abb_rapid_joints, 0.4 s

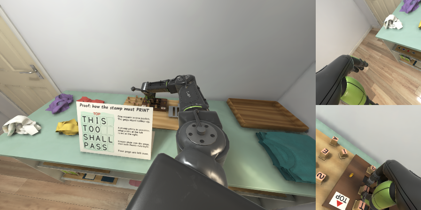R joints 79 71 -103 66 56 -56 84, 480 -652 60, 0 0 -100, 35 -94 0, 4, tips 15 34 124, 16 60 125, 7 45 63, -10 43 56, -22 42 51. L joints 90 52 -56 101 69 -97 41, 525 267 374, 0 0 -100, -100 0 0, 96, tips 15 12 123, 21 -106 124, 4 -106 125, -13 -107 122, -28 -104 102. Torso joints 461. Base. Head -60 40. Camera 65 -75 619, 38 -66 -65, -87 -50 0
T_ROB_R: MoveAbsJ [78.8,70.6,-103.3,65.9,55.9,-55.8,84.1], vmax, fine, tool0;
T_ROB_R: g_MoveTo 3.8;
T_ROB_R: Set_thumb [15.2,33.7,123.7];
T_ROB_R: Set_index [15.7,59.8,125.1];
T_ROB_R: Set_middle [6.9,45.1,62.6];
T_ROB_R: Set_ring [-9.6,42.8,55.8];
T_ROB_R: Set_little [-21.9,41.7,51.1];
T_ROB_L: MoveAbsJ [89.6,52.2,-55.9,100.8,69.0,-96.6,40.7], vmax, fine, tool0;
T_ROB_L: g_MoveTo 96.0;
T_ROB_L: Set_thumb [15.1,12.0,123.1];
T_ROB_L: Set_index [21.1,-105.7,124.2];
T_ROB_L: Set_middle [4.0,-106.2,125.3];
T_ROB_L: Set_ring [-12.5,-106.9,121.5];
T_ROB_L: Set_little [-28.1,-104.4,102.2];
Set_torso [460.6];
Set_base [0.0,0.0,0.0];
Set_head [-60.3,40.2];

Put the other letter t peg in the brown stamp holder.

T_ROB_R: MoveAbsJ [78.7,70.6,-103.3,65.8,56.0,-55.7,84.1], vmax, fine, tool0;
T_ROB_R: g_MoveTo 4.1;
T_ROB_R: Set_thumb [15.2,32.2,123.7];
T_ROB_R: Set_index [15.8,60.5,125.2];
T_ROB_R: Set_middle [6.9,45.1,62.5];
T_ROB_R: Set_ring [-9.7,43.0,55.6];
T_ROB_R: Set_little [-21.6,41.8,51.3];
T_ROB_L: MoveAbsJ [89.6,52.2,-55.9,100.8,69.0,-96.6,40.6], vmax, fine, tool0;
Set_base [0.1,0.1,0.0];
Set_head [-60.1,40.1];
